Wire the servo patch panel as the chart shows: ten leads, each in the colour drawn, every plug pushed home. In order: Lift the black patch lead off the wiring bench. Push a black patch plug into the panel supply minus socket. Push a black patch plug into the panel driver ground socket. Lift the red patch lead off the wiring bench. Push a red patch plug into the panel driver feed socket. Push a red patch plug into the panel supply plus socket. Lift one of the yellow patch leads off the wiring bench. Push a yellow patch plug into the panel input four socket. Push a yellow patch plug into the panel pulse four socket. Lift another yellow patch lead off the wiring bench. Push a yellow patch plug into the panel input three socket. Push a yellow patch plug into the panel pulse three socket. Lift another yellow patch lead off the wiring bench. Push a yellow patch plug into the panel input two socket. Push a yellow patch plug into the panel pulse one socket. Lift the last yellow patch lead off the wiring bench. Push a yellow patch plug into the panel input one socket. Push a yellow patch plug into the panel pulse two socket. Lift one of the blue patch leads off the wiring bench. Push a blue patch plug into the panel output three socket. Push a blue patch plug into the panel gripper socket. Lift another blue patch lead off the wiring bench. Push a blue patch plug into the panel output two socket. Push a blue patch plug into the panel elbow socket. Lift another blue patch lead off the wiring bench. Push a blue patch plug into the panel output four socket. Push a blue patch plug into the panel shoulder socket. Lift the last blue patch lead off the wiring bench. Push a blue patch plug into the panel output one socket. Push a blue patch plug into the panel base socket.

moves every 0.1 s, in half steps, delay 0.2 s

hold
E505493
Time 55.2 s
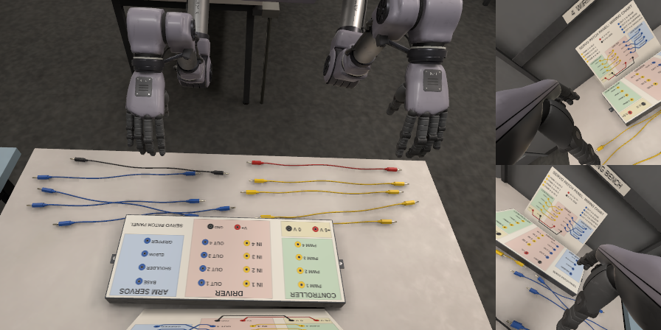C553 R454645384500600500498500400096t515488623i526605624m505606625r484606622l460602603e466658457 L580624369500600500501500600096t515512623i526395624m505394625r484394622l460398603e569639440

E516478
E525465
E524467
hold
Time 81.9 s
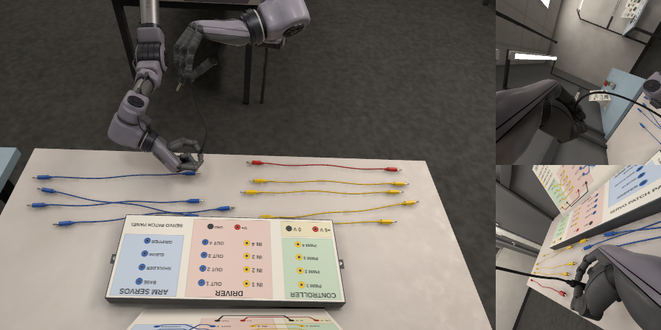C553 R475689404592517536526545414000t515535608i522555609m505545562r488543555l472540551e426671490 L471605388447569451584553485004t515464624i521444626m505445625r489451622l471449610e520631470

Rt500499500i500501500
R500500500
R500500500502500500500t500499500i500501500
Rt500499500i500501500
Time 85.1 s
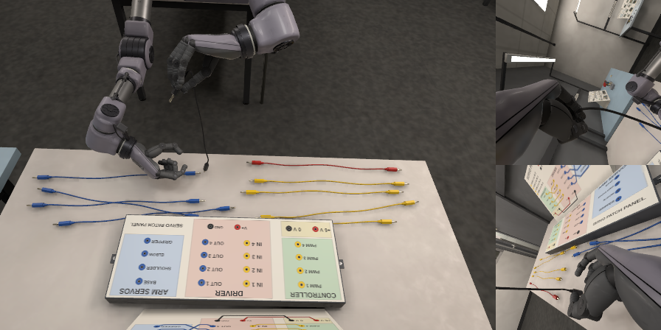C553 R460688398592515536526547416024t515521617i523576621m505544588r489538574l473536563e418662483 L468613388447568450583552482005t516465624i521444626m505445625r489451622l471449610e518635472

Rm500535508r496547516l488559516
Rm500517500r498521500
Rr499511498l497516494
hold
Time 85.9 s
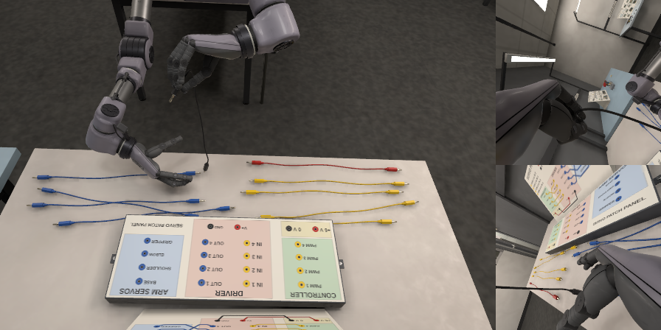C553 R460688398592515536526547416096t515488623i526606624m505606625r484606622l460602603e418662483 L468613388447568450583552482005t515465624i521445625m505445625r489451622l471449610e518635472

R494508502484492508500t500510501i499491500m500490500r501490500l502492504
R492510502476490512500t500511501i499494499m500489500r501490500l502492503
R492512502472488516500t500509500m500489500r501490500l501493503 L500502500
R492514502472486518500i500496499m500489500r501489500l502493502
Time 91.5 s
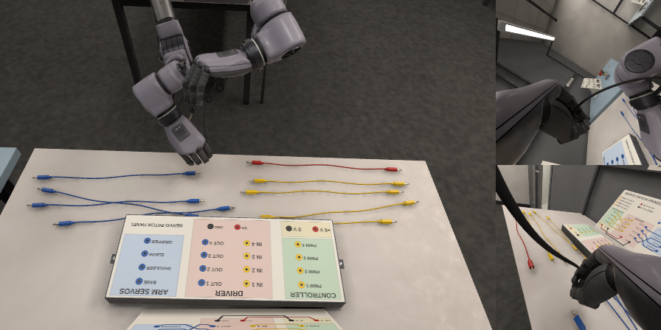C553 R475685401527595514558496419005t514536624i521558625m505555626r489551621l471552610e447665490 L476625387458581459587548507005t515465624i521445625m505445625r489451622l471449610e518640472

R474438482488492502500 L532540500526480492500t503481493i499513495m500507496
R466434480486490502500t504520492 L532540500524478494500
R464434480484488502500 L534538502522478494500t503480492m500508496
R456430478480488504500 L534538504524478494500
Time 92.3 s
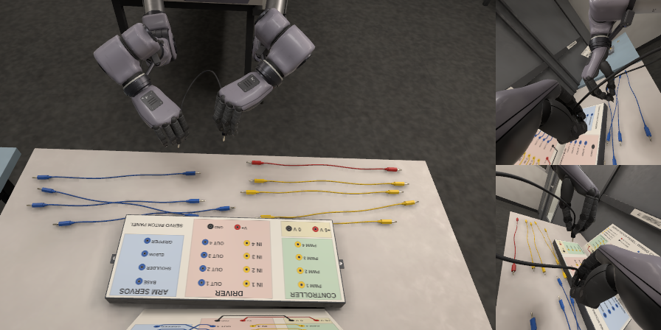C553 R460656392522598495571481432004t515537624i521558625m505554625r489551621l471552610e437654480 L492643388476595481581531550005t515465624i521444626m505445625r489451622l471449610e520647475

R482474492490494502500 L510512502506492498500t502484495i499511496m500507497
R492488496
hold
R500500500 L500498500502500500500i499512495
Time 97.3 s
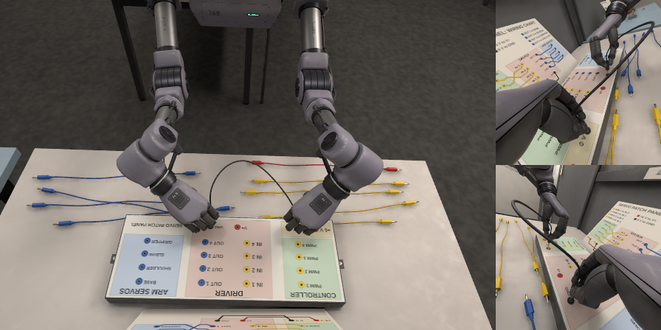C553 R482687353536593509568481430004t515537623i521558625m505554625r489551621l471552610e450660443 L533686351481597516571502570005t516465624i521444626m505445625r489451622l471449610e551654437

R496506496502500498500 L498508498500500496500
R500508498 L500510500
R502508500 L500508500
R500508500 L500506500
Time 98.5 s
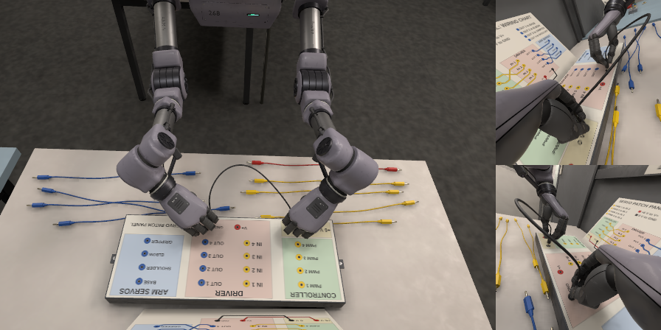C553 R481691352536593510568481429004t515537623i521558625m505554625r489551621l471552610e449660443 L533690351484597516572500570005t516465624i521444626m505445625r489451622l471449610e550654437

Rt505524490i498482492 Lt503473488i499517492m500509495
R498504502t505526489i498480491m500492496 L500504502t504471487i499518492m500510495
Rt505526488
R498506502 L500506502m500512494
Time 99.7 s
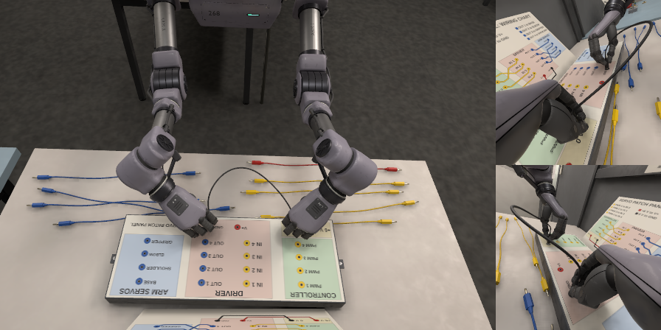C553 R481692352537592510568481429003t516538623i521558625m505554625r489551621l471552610e449661443 L533692351484597515572501570004t515463624i521445625m505444625r489451622l471449610e550656438

R498526510 L500524510
R498526512 L502526512502500500500
R498524512t503524489i498478490 L502526512
hold
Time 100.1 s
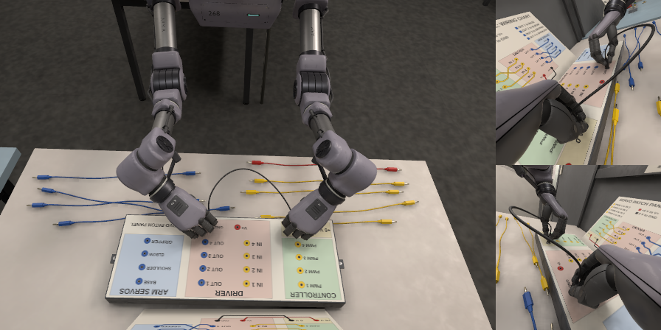C553 R480694352537592510568480430003t516538623i521559625m505553625r489551621l471552610e448661444 L533693351484598515572501570004t515463624i521445625m505444625r489451622l471449610e550656439

hold
R500514510 L500516510
R500510508t502518493i499483493m500494497 L500512508t503479492i499514494m500510496
Rt501506498i500494498m500498499 Lt501493498i500505499m500503499
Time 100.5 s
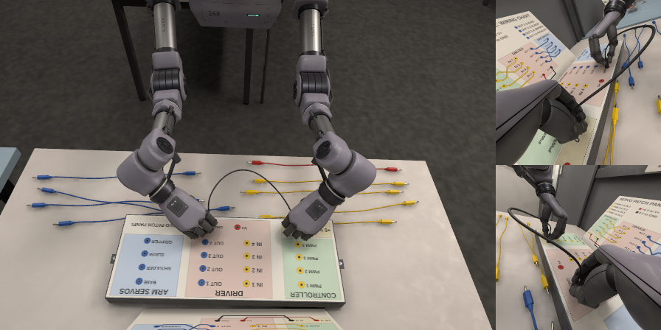C553 R480694352537592509568480430003t516539623i521559625m505554625r489551621l471552610e448662444 L533694351483597515572502570004t515463624i521445625m505444625r489451622l471449610e550657439

Rt500499500i500501500m500501500 L500512508t500501500i500499500m500499500
Rr500501500l500501500 Lr500499500l500499500
Rt500499500m500501500r500502500l500502500 Lm500499500r500498500l500498500
R502506506t500499500i500499500r500502500 Lt500501500i500499500r500498500
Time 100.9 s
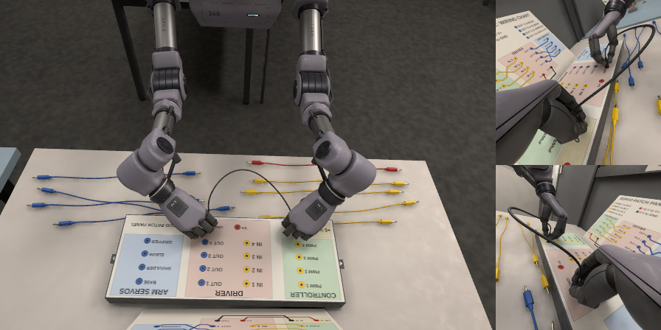C553 R480694352537593510568481429005t516538623i522560626m505554625r489551621l471552610e448661443 L533694351484597515571501570006t515465624i521444626m505443626r489451622l471449610e550657439

Rt500497500i500501499m500502499r500504500l499504500 Lt500503500i500497500m500498500r500496500l499496500
Rt500493500i500505499m500508499r499508500l498507500 Lt500507500i501492499m500494499r499493500l499496500
Rt499494501m500510500r499508500l499505500 Lm500493499r499490500l498493500
Rt499495501m500509500r499509500l498508500 Lt500503500m500494499r499493499l498490500
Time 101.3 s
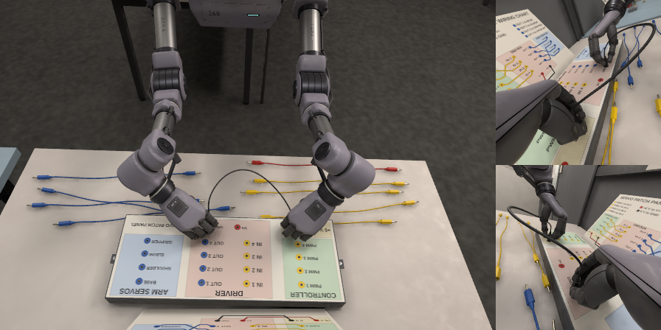C553 R480695353536593510568481429008t516536623i522563626m505557625r489553621l470555610e448661444 L533695352484597516572501570009t515466624i521442626m505441626r489449622l471447610e550657439

R500496498i500500501m500504501 L500496498i500499500m500498500r499492500
R500486498i500498500m500499500l499505500 L500486498m500501501l499494500
R498472498t500496501i500501500m500501501r500505500l499505500 L502472498t500503501i500498501m500499501r499493500l499495500
R496446496t500494500i500504499m500503500r499506500l499506500 L506446496t500505500i500495500m500496500r499493500l499494500
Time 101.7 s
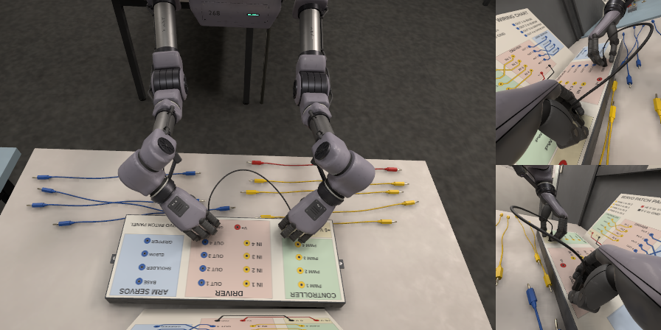C553 R481695353536593511568481429022t515530624i522567625m505567625r488564621l468564610e448661444 L533695352484597516572501570022t515471624i522435625m505434625r488439621l469437610e550657439

R492422494i500504500 L508422494t500505500
R488406492 L510406492t500503500i500497500
R486398496m500501500 L512398496
R486398500 L514398500
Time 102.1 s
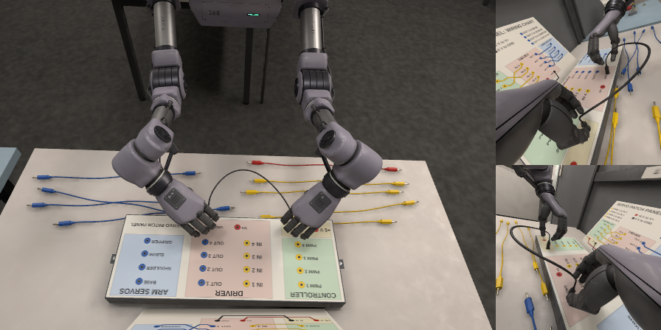C553 R480684353536593510568481429029t515525624i522569625m505569625r487570621l467570610e448659442 L534684352484597516571501570029t515475624i522431625m505431625r487430622l467430610e551653437

R486396502 L516398502
R486404504 L514404502
R488414504 L512412504
R492440504 L508440506
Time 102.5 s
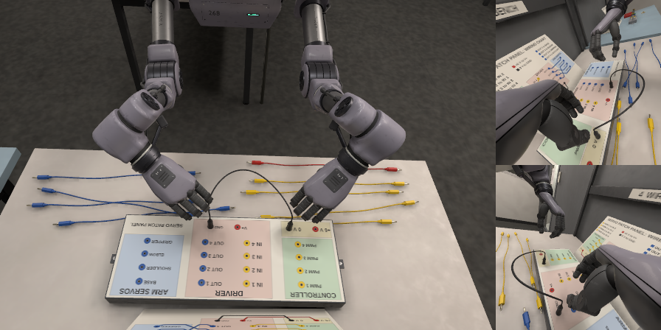C553 R476662352536593510568481429031t515524624i523570625m505570625r487570621l467571610e447651438 L537661351484597516571501570031t515476624i523430625m505430625r487430622l467429610e553643433

R494462504 L506462504
R496486504 L504484502
hold
R500500500
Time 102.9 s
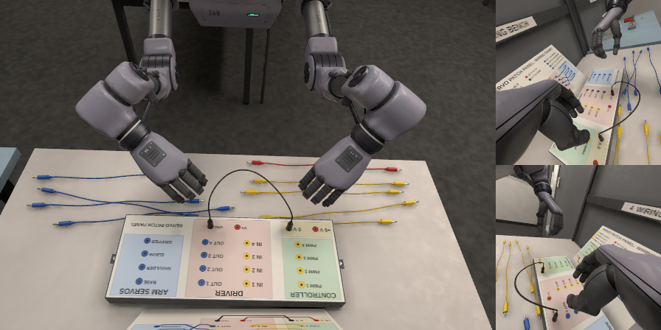C553 R474647353536593510568481429031t515524624i523570625m505570625r487570621l467571610e445644435 L539647352484597516572501570031t515476624i523430625m505430625r487430622l467429610e554635431

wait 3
Lt500501500i500498500
Lt500508501i501490502m500507496r500505498l500501500
Lt500521502i502478502m500522478r501519486l503514495
Lt500528500i502474500m500523463r502529466l506529480
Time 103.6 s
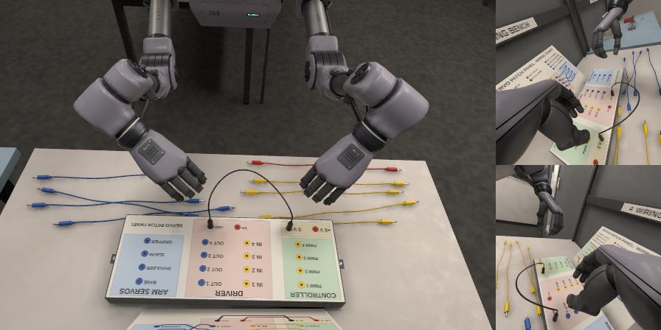C553 R474647353536593510568481429031t515524624i523570625m505570625r487570621l467571610e445644435 L539646352484597516572501570032t515477624i523429626m505430625r487430622l467430610e554635431

Lt500527497i502477497m500516459r501523456l506530462
Lm500505476r500511465l503517459
Lm500502490r500501479
Lm500500494l500499489
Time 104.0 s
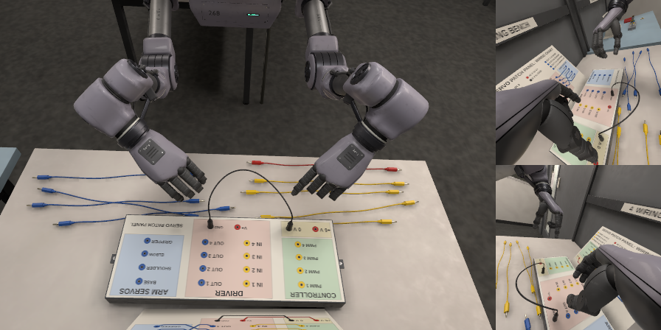C553 R474647353536593510568481429031t515524624i523570625m505570625r487570621l467571610e445644435 L539646352484597516572501570065t515507624i525399626m505456583r489460581l473462580e554635431

Li500499500r500499496l500499496
Lm500500497 B499500500
Lr500500499l500500498 B494504500
Ll500500499 B484510500
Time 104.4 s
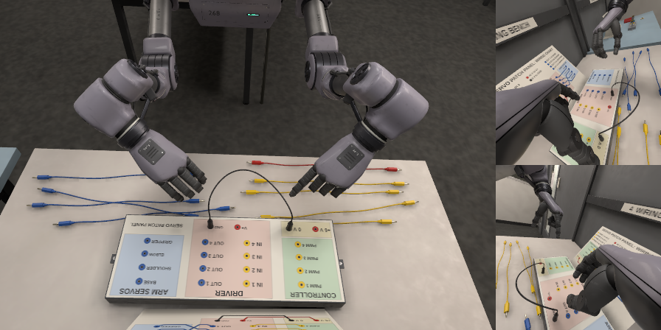C553 R474647353536593510568481429031t515524624i523570625m505570625r487570621l467571610e445644435 L539646352484597516572501570071t514512623i526395625m505456574r489460567l473462561e554635431

B472517500
B462523500
B455528500
B451531500
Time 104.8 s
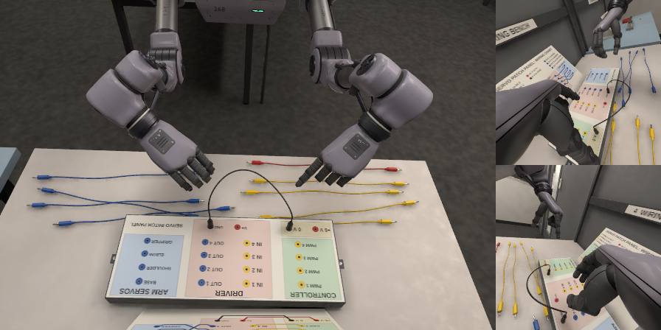C553 R479646362536593510568481429031t515524624i523570625m505570625r487570621l467571610e449644442 L545646360484597516572501570071t514512623i526395625m505457574r489460566l473462559e558635437

B448532500
B449531500
B451530500
B458526500
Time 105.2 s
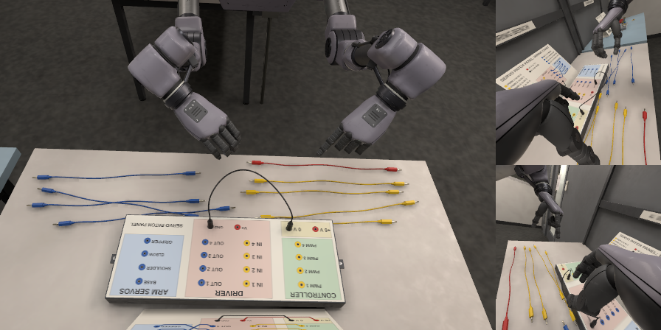C553 R494647384536593511568481429031t515524624i523570625m505570625r487570621l467571610e462644462 L559646382484597516572500570071t514512623i526395625m505457574r489460566l473462559e571635458

B468520500
B478514500
B488507500
R498498496
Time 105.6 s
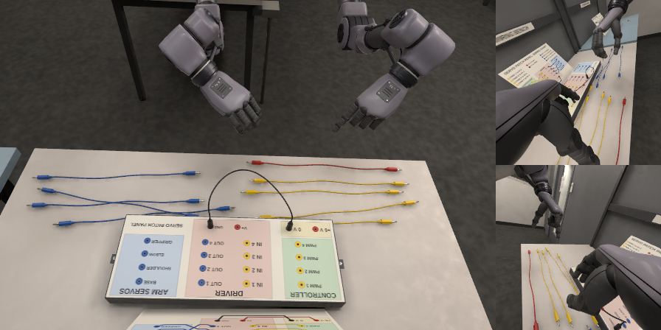C553 R505647401536593511568481429031t515524624i523570625m505570625r487570621l467571610e474644481 L570646400484597516571501570071t514512623i526395625m505457574r489460566l473462559e583635477

hold
hold
hold
hold
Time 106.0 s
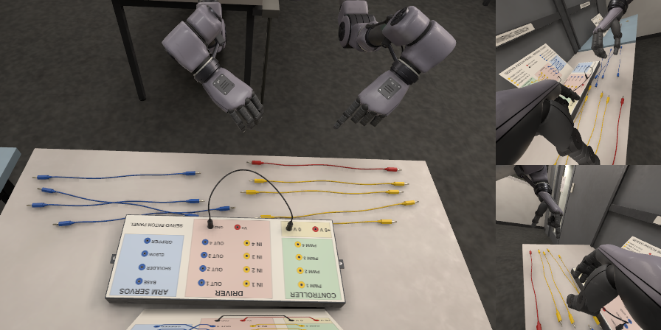C553 R505647402536593510568481429031t515524624i523570625m505570625r487570621l467571610e476644484 L570646401484597516572501570071t514512623i526395625m505457574r489460566l473462559e585635480

hold
hold
R500502500 L504504500500496498500t501493502i500502501
R500506500 L512508500502490496500t500489502i499505501
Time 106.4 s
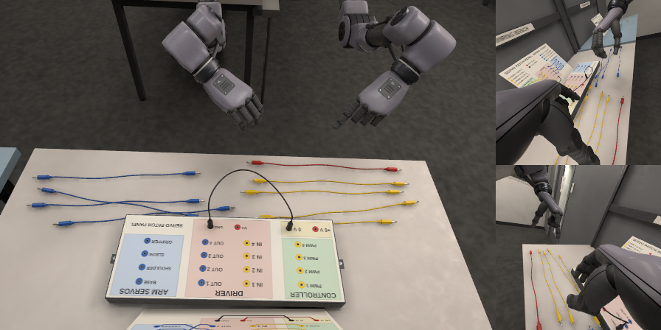C553 R505647402536593510568481429031t515524624i523570625m505570625r487570621l467571610e476644484 L571646401484597516572501570071t514512623i526395625m505457574r489460566l473462559e585635480

R498510498 L522514500502482492500t500487501i499508501
R498514498502500502500 L530520500502474490500t500488497i499509500
R498520498 L536526502502468488500t500490493i499510499
R498522498502500502500 L540528504502464488500t500491489i499510495
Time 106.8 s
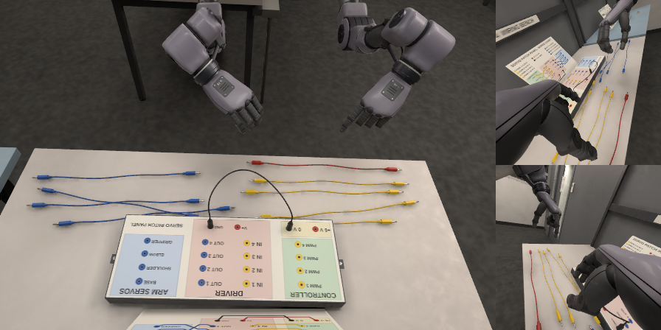C553 R505648402536593511568481429031t515524624i523570625m505570625r487570621l467571610e476644484 L574648401486598515564497577055t515500625i525403626m505457574r489460566l473462559e585637480

R498522498502500504500 L542526506500464490500t500491487i499510491
R498524498 L542526506500464490500t500490490i499510487
R498526498500498502500 L542528508500464490500t500490495i499509489
R496526498502498504500 L542530510498464492500t500490498i499509493
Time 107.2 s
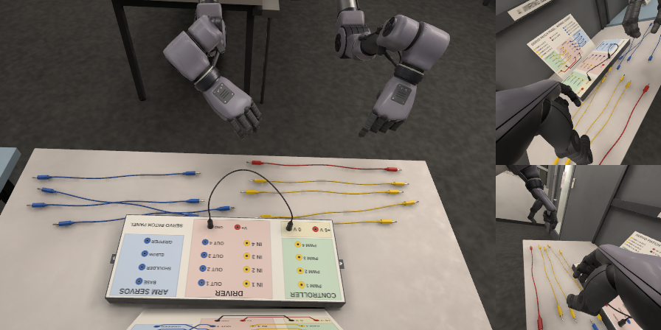C553 R505653402534593512569484429031t515524624i523570625m505570625r487570621l467571610e476645484 L583654402490599513540492591034t515486612i524417619m505457574r489460566l473462559e586646483

R496528498 L544530512496464492500t500494500i499509498
R498530498502500504500 L548534514494462492500i499506500
R496536500502500504500 L550540516494462492500i499505500
R496540500502498504500 L550546518494464492500i499505500
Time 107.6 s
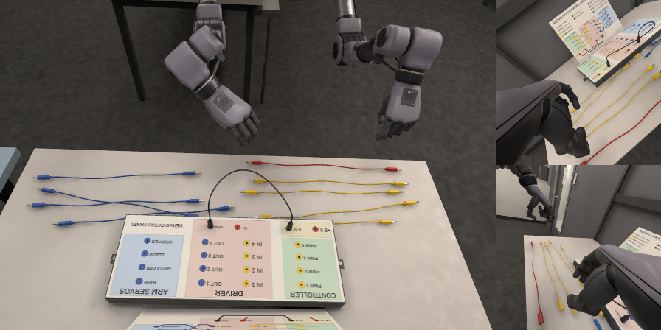C553 R504659401532594514570486430031t515524624i523570625m505570625r487570621l467571610e476646485 L593661404493599508513493599018t515476609i523429610m505457574r489460566l473462559e587655487

R494548500502498506500 L554562520492468492500t500499500
R494554502504498508500 L558578524492472492500t500498500
R496558504504498508500 L556592526496480492500t500501499i500501499
R494556504504498506500 L552594522500490494500t501498498i500503498m500500499r500500499l500500499
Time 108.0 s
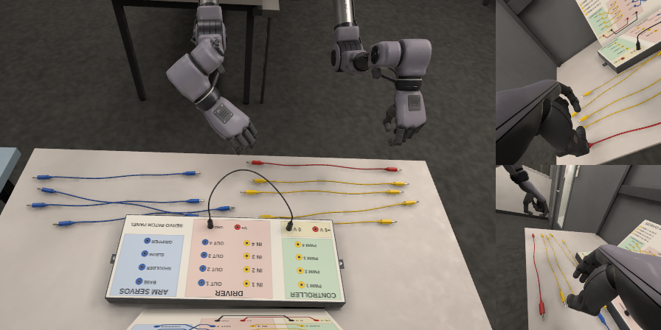C553 R503669401528595516571490430031t515524624i523570625m505570625r487570621l467571610e476648486 L605673407497600501487499599014t515475609i523435610m505457574r489460566l473462559e590667495

R494546504502498504500 L548586514t500500499i500499500m500500501r500501500l500501500
R494540504502498506500 L546578508i500500501m500500501r500501500l500500501
R498528504 L534556506t500498500i500502499m500500499r500500499l500500499
R500518502 L520536504t501495499i500506497m500500497r500500497l500500497
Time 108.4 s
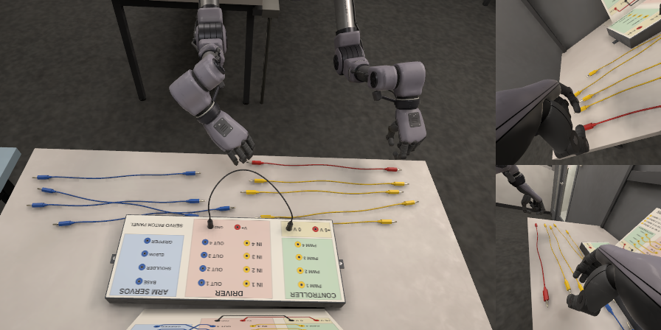C553 R501680402524595519572495431031t515524624i523570625m505570625r487570621l467571610e477650487 L617692411500600500479500598012t516474607i522436609m505457574r489460566l473463559e596678505

R498506500500498502500 L508518502t500499501i500499500m500500499r500499500l500499500
L502504500m500500501l500500501
R500498498500500500500 Lr500500502l500500502
hold
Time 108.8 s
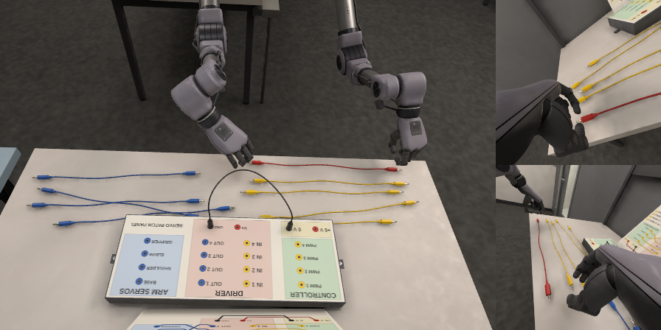C553 R501683403522596520573498432031t515524624i523570625m505570625r487570621l467571610e477651487 L621699412500600500480500598009t516471608i522438608m505457573r489460565l473462558e600680509

hold
hold
R500500500
hold
hold
L498500500
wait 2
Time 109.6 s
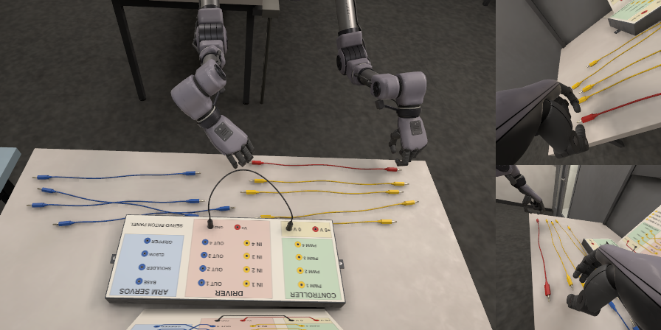C553 R501683403522595520573497432031t515524624i523570625m505570625r487570621l467571610e477651487 L621699412500600500480500598012t516473609i523435609m505457574r489460566l473463560e600680509

hold
L500504496
L500508492
L500514488
L500522486
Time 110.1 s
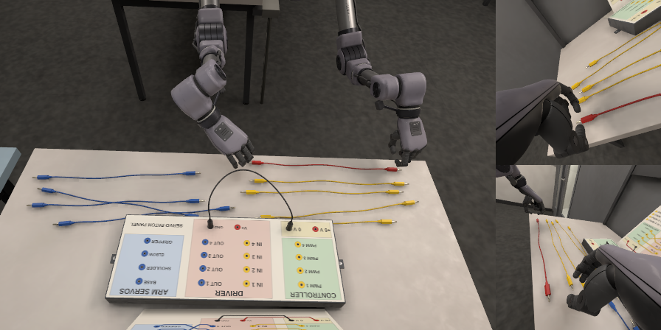C553 R501683403522595520573497432031t515524624i523570625m505570625r487570621l467571610e477651487 L620700411500600500480500598012t516473609i523435609m505457574r489460566l473463560e600680509

L500528486500498502500
L500530486
L500530492
L500528498498500498500
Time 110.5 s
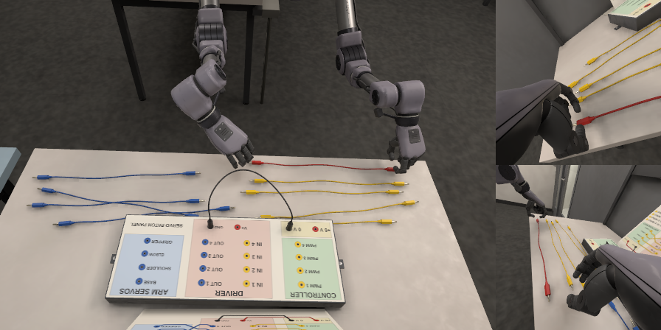C553 R501683403522595520573497432031t515524624i523570625m505570625r487570621l467571610e477651487 L620705408499600501479499598012t516473609i523435609m505457574r489460566l473463560e599679508

L500522502
L500514502
hold
hold
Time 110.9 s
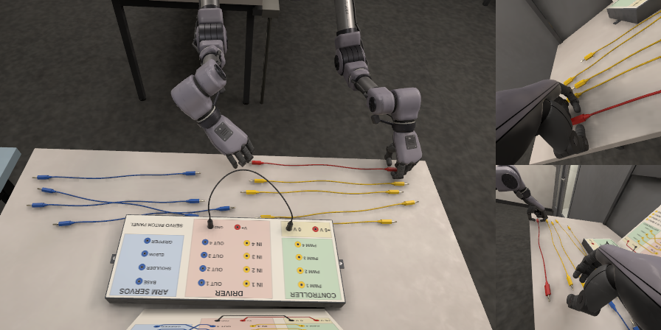C553 R501683403522595520573498432031t515524624i523570625m505570625r487570621l467571610e477651487 L620710408500600500479500598012t516473609i523435609m505457574r489460566l473463560e598680508

Lt500497500i500501500
Lt500493500i500505500
Lt500494500
Li500505500
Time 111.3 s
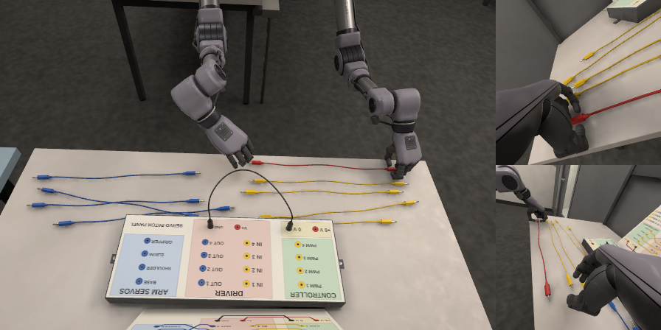C553 R501683403522595520573497432031t515524624i523570625m505570625r487570621l467571610e477651487 L620710408500600500479500598010t516471609i522436609m505457574r489460566l473463560e598680508

Li500505500
Lt500499500i500505500
Lt500499498i500503498
Lt501491495i499508495m500500497r500500498l500500498
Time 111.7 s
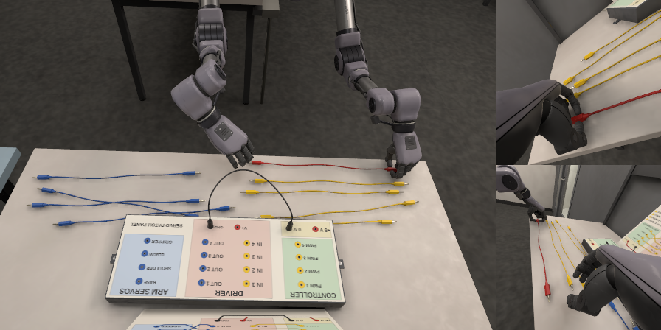C553 R501683403522595520573497432031t515524624i523570625m505570625r487570621l467571610e477651487 L620710408500600500479500598002t516467609i522442610m505457574r489460566l473463560e598680508

Lt502484491i499513490r500500497
Lt503483491i499514490m500500497r500500497l500500497
L500498500t504484492i499515491m500500497r500500497
L500488502t504484492i499516490m500500497r500500497l500500498
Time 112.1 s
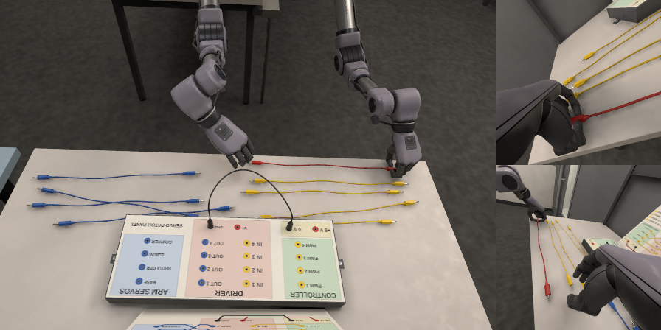C553 R501683403522595520573497432031t515524624i523570625m505570625r487570621l467571610e477651487 L620710408500600500479500598000t514465607i522444608m505456571r489460564l473463558e598680508

L502470500t504483492m500500497r500500497l500500498
L498444496i498517489m500500497r500500497l500500498
L492420490498502502500
L478410480492510506500m500500497r500499497l500499498
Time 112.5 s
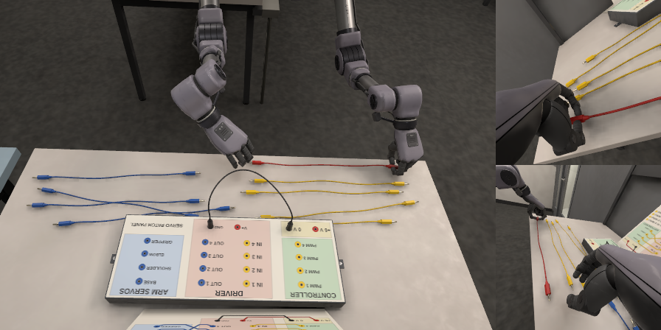C553 R501683403522595520573498432031t515524624i523570625m505570625r487570621l467571610e477651487 L620706408500600500479500598000t514464607i522444609m505456568r489460560l473462555e598680508

R500502500 L464406472488516508500
R502502500 L454408470488520508500
L448414472488524508500t505483491m500499498r500499499l500499498
L444412472484526508500
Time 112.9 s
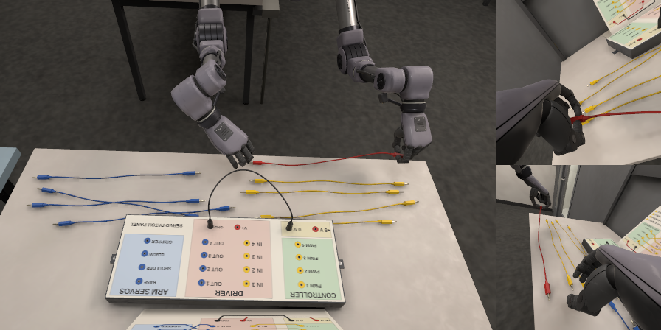C553 R501684403522595520573497432031t515524624i523570625m505570625r487570621l467571610e477651487 L615688404497600494485505599000t514464608i522444609m505456565r488459557l473462553e598675503

R500502500 L444414476484526508500
L442414480484528506500r500498499l500499499
R502502500 L440414482484528506500
L440414484482528506500
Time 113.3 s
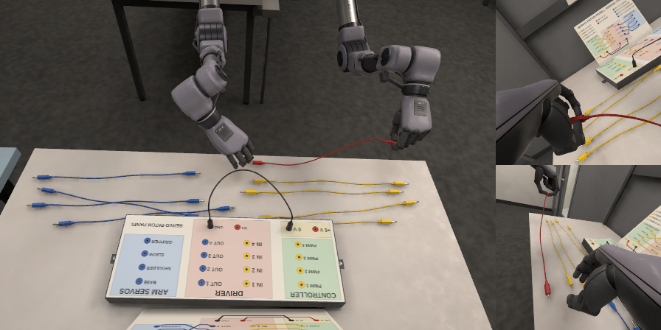C553 R501684403522595520573498432031t515524624i523570625m505570625r487570621l467571610e477651487 L602667397488598484506517598000t514464608i522444610m505455563r488458556l472461551e595668496

R500502500 L442414488482528504500
R500502500 L438412492482528504500
R502502500 L438414494482526504500
R502502500 L436412498482524504500
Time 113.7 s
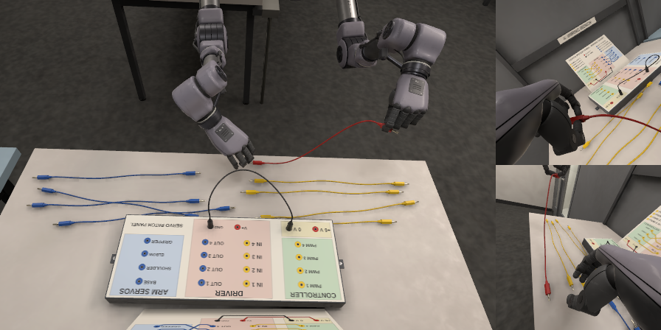C553 R501684403522595520573498432031t515524624i523570625m505570625r487570621l467571610e477651487 L588647394481595474526530592000t514464608i522444610m505455563r488457555l472460551e592660490

R502506498 L438416500482522504500
R506510498 L438420502484520504500
R508514498 L436424504486516504500
R510518496 L434434504488514504500
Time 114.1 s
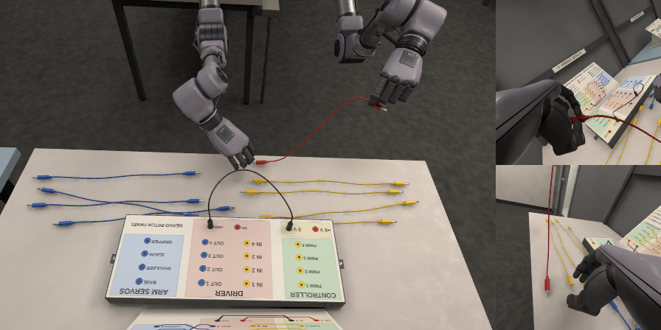C553 R502685402522595520573498432031t515524624i523570625m505570625r487570621l467571610e477651487 L574628393473590466540543581000t514464608i522444610m505455563r488457555l472460551e587652486

R510518496 L436450504492510502500
R510516496 L440462504496508502500
R508516496 L448470506496506502500
R506514498 L454478506496506502500
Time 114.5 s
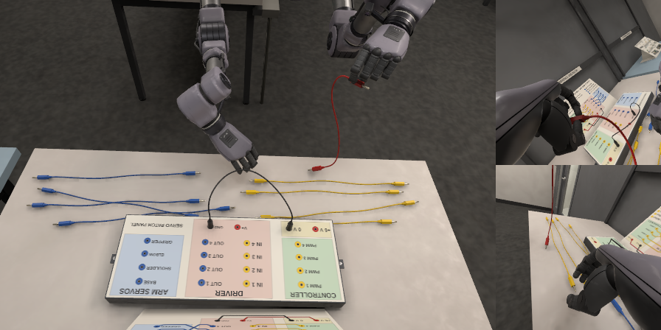C553 R504689402522595520573498432031t515524624i523570625m505570625r487570621l467571610e478650487 L559615394468587462547550573000t514464608i522444610m505455563r488457555l472460551e579646483

R506512500 L456480506498506502500i499518487
R506512498 L458482504498504502500
R508512498 L460484504498504500500
R508512498 L462486506
